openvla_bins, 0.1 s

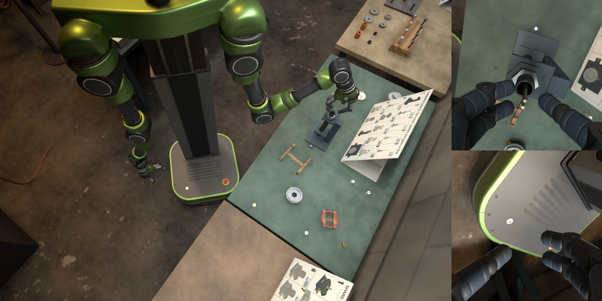R -394 147 1665, 54 22 82, 43 -90 -5, 29, tips 0 -24 145, 12 23 147, -12 23 146. L 490 -182 1202, -1 39 92, 91 37 -15, 23, tips 0 20 146, 12 -20 147, -12 -20 147. Base. Camera 2042, -2 -40 -92

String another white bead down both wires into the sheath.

128 128 128 128 128 128 58 128 128 128 128 128 128 128 128 128 125 136 120 128 132 137 48 128 128 128 128 128 128 128 128 128 128 128 128
